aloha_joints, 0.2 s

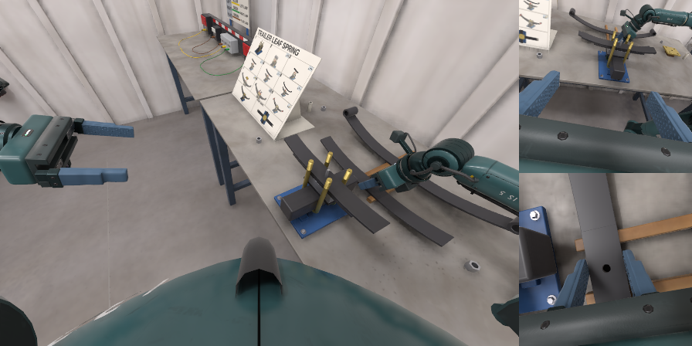R joints 35 70 -47 108 -112 58 6, 480 -326 28, 42 21 -88, 46 -89 1, 44. L joints 6 43 25 126 -69 85 -33, 362 231 258, 30 -89 -34, -94 -33 4, 110. Torso joints 407. Base. Head 0 48. Camera 108 0 483, 67 0 -74, 0 -100 0
[0.101, 0.743, 0.444, 2.204, -1.203, 1.491, -0.575, 1.00, 0.609, 1.213, -0.819, 1.888, -1.958, 1.014, 0.101, 0.40, 0.407, 0.000, 0.000, 0.000, -0.001, 0.839]

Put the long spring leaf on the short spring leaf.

[0.100, 0.743, 0.445, 2.204, -1.203, 1.491, -0.575, 1.00, 0.611, 1.215, -0.817, 1.891, -1.955, 1.018, 0.102, 0.31, 0.407, 0.000, 0.000, 0.000, -0.002, 0.836]
